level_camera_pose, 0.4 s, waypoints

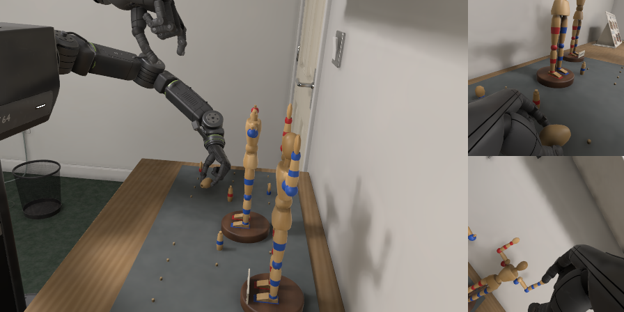R -99 83 611, 33 91 -25, 94 -33 4, 18, tips 13 18 105, 13 61 105, 5 36 62, -9 34 55, -18 33 50. L -44 497 1019, -40 74 -54, -81 -1 59, 14, tips 12 -20 104, 13 -56 105, 5 -37 56, -8 -34 50, -18 -34 46. Base. Camera 538, 2 38 93, 100 -6 0
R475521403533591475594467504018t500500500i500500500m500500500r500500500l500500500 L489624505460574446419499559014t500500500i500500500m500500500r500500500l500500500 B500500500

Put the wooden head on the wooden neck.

Rl501500499 L493602494483597482428500569000t500494499i500506498r500501500
